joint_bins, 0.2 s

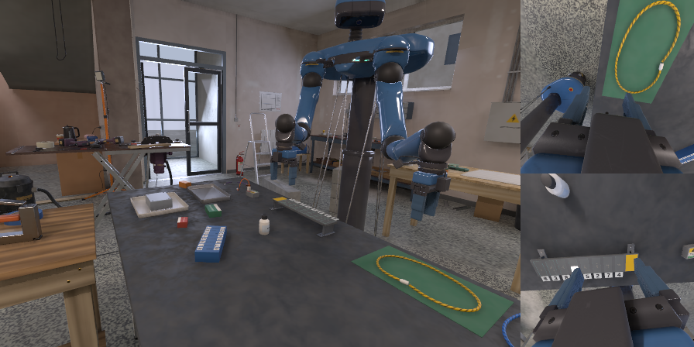R joints -31 37 69 0 -106 31, 566 71 156, 0 0 -100, 0 -100 0, 94. L joints 41 30 80 0 -110 42, 476 559 146, 0 0 -100, 99 -12 0, 62. Torso joints 791. Base. Camera 1300 801 411, -63 -75 -22, -77 64 3

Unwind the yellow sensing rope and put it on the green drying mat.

done
